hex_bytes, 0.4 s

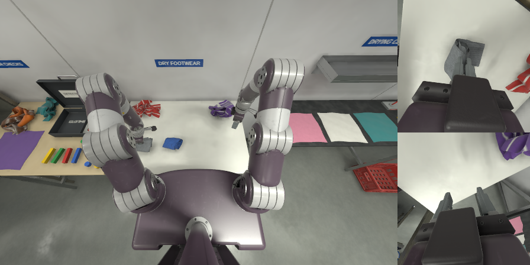R 227 677 461, 0 100 1, 35 -1 94, 60. L -367 748 363, -27 96 1, -22 -8 97, 8. Base. Head 0 60. Camera 1691, 0 87 50, 100 0 0

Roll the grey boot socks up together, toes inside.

8078098048008008005C47FB80B80E7F17FD800EA9800800800800800
